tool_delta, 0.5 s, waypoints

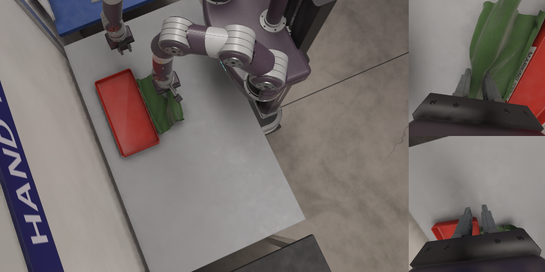R -335 1382 669, -1 100 -1, 92 1 39, 24. L -157 1414 499, 1 100 0, -92 1 -40, 29. Base. Camera 1462, -1 98 22, 100 1 0

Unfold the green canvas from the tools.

R500500500500500500500 L501494423499500501485 B500500500
